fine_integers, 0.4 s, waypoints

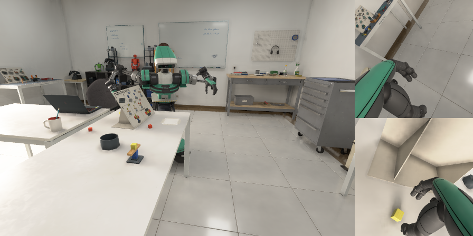R 340 -446 90, 0 0 -100, 73 68 0, 61, tips 15 9 125, 23 84 126, 6 84 125, -10 40 66, -21 39 60. L 469 370 199, -1 0 -100, -80 -59 0, 60, tips 15 -9 124, 24 -84 125, 7 -84 125, -10 -40 66, -22 -39 60. Base. Camera 1992 -231 497, -93 18 -32, 19 98 0
33981,-44581,9016,-12551,-28794,-17,6051,1497,870,12457,2348,8444,12591,603,8398,12537,-966,4013,6574,-2144,3877,5957,46939,36999,19921,28027,-14140,-87,6006,1514,-904,12400,2355,-8438,12531,687,-8383,12532,-986,-4024,6600,-2153,-3898,5961,0,0,0

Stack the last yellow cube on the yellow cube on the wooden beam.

33572,-44611,6775,-13334,-28507,21,6051,1502,857,12456,2349,8393,12588,601,8396,12535,-969,4017,6534,-2118,3955,5881,46936,36975,19920,28028,-14137,-90,5996,1521,-912,12402,2350,-8502,12498,684,-8391,12530,-989,-4028,6602,-2171,-3896,5932,-4,2,1
